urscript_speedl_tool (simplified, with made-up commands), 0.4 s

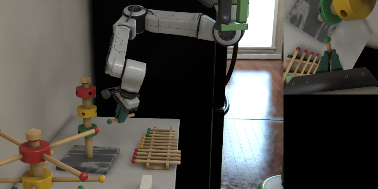R -86 507 1439, -26 88 40, -54 -47 70, 11. Base. Camera 671, 0 28 96, 100 1 0

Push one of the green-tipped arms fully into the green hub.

speedl(in_tool([0.245, -0.031, -0.070, -0.37, -0.10, 0.17]), a=5)
rq_move(255)
set_base([0.000, 0.000, 0.000])
